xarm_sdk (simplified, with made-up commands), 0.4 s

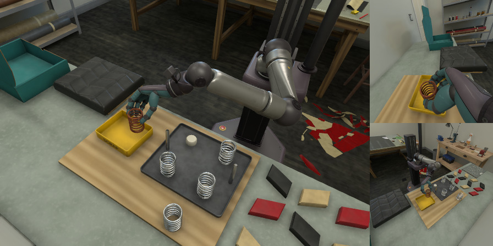R 664 -323 118, 69 -20 -70, -27 -96 1, 42, tips 14 20 124, 21 77 126, 4 77 126, -12 71 122, -27 72 109. Base. Camera 1114 38 689, -63 -27 -73, -43 90 4
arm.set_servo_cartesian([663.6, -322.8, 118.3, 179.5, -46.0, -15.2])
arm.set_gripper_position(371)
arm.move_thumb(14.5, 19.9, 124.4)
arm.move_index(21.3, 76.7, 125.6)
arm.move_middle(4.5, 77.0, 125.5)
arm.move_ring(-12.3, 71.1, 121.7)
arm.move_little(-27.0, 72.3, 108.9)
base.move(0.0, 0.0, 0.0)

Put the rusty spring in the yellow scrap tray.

arm.set_servo_cartesian([700.6, -376.1, 84.1, 179.5, -46.6, -16.1])
arm.set_gripper_position(241)
arm.move_thumb(17.6, 43.0, 118.4)
arm.move_index(20.3, 61.7, 122.6)
arm.move_middle(4.1, 68.8, 123.7)
arm.move_ring(-12.3, 70.8, 121.6)
arm.move_little(-27.0, 72.2, 108.9)
base.move(0.1, 0.0, 0.0)
